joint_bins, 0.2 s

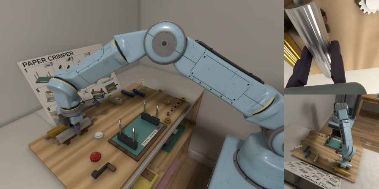R joints -18 56 15 67 -33 68 -75, 646 280 855, 0 1 -100, -100 -1 0, 31. Torso joints 478. Camera 207 479 1277, 50 -69 -52, -81 -59 2

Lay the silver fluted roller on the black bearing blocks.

136 104 131 162 133 116 132 1 128
